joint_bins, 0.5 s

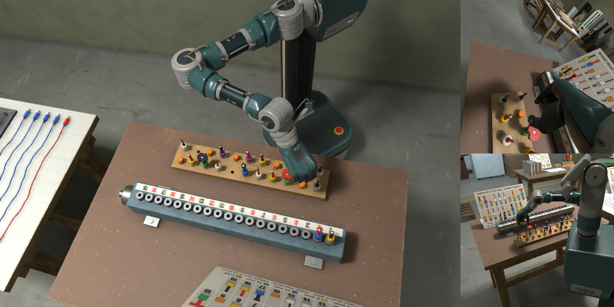R joints 96 94 -90 118 79 -61 22, 459 -379 903, 0 -1 -100, 100 8 0, 16, tips 15 25 124, 15 68 126, 6 44 74, -10 40 66, -22 39 60. Torso joints 571. Base. Camera 808 -673 1874, -47 13 -87, 49 86 -13

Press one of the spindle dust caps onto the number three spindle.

110 128 115 128 110 156 136 41 128 128 128 128 128 128 128 128 128 128 128 128 128 128 128 128 128 128 128
